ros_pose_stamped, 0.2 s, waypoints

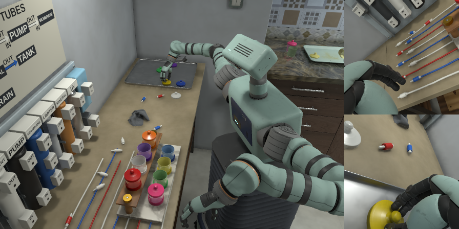R 278 -688 890, 0 0 -100, 87 50 0, 18, tips 12 23 105, 20 53 106, 6 54 106. L 438 398 1063, 0 0 -100, -100 4 0, 64, tips 13 -1 105, 20 -77 105, 5 -78 105. Base. Camera 616 799 1727, -20 -78 -59, -97 24 0
right_pose: {position: {x: 0.2775, y: -0.6882, z: 0.8896}, orientation: {x: -0.501, y: -0.866, z: 0.000, w: 0.000}}
right_gripper: {position: 0.0182}
right_thumb: {thumb_x: 0.0125, thumb_y: 0.0226, thumb_z: 0.1047}
right_index: {index_x: 0.0200, index_y: 0.0530, index_z: 0.1056}
right_middle: {middle_x: 0.0057, middle_y: 0.0537, middle_z: 0.1056}
left_pose: {position: {x: 0.4381, y: 0.3983, z: 1.0630}, orientation: {x: 0.692, y: -0.722, z: 0.002, w: 0.000}}
left_gripper: {position: 0.0639}
left_thumb: {thumb_x: 0.0132, thumb_y: -0.0009, thumb_z: 0.1045}
left_index: {index_x: 0.0198, index_y: -0.0772, index_z: 0.1052}
left_middle: {middle_x: 0.0049, middle_y: -0.0776, middle_z: 0.1053}
base: {forward: 0.0000, left: 0.0000, turn_left: 0.000}

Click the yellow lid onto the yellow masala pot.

right_pose: {position: {x: 0.2778, y: -0.6881, z: 0.8898}, orientation: {x: -0.501, y: -0.866, z: 0.000, w: 0.001}}
right_gripper: {position: 0.0085}
right_thumb: {thumb_x: 0.0125, thumb_y: 0.0276, thumb_z: 0.1047}
right_index: {index_x: 0.0200, index_y: 0.0470, index_z: 0.1056}
right_middle: {middle_x: 0.0057, middle_y: 0.0477, middle_z: 0.1056}
left_pose: {position: {x: 0.4384, y: 0.3983, z: 1.0629}, orientation: {x: 0.692, y: -0.722, z: 0.002, w: 0.001}}
left_gripper: {position: 0.0644}
left_thumb: {thumb_x: 0.0133, thumb_y: -0.0005, thumb_z: 0.1045}
left_index: {index_x: 0.0198, index_y: -0.0772, index_z: 0.1051}
left_middle: {middle_x: 0.0049, middle_y: -0.0777, middle_z: 0.1053}
